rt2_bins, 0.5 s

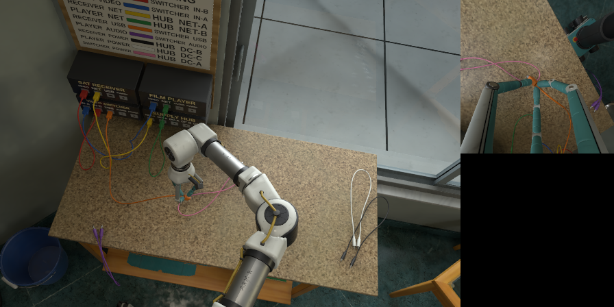R 550 -94 141, -13 -3 -99, -38 93 3, 10, tips 0 -20 200, 7 3 200, -7 3 200. Base. Camera 99 -202 1419, 45 -3 -89, 11 -99 8

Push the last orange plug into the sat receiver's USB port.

0 136 148 149 190 105 152 240 128 128 128 128 128 128 128 128 128 128 128 128
